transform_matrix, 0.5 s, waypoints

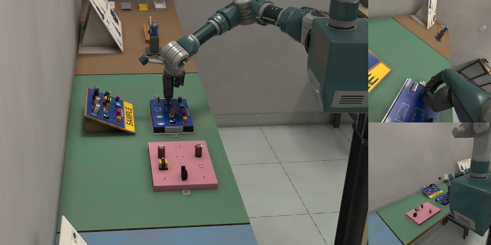R 497 -400 52, 1 -2 -100, -2 -100 2, 6, tips 15 35 124, 25 55 126, 5 57 125, -10 43 56, -22 42 51. Base. Camera 576 1558 954, -6 -89 -46, -100 6 3
matrix: 1.000 -0.025 0.010 0.497 -0.025 -1.000 -0.016 -0.400 0.010 0.016 -1.000 0.052; gripper: 0.006; thumb: 0.015 0.035 0.124; index: 0.025 0.055 0.126; middle: 0.005 0.057 0.125; ring: -0.010 0.043 0.056; little: -0.022 0.042 0.051
base: 0.000 0.000 0.000

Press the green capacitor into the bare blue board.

matrix: 1.000 -0.024 0.003 0.496 -0.024 -1.000 -0.015 -0.400 0.004 0.014 -1.000 0.047; gripper: 0.007; thumb: 0.015 0.034 0.124; index: 0.023 0.057 0.125; middle: 0.005 0.058 0.125; ring: -0.011 0.043 0.056
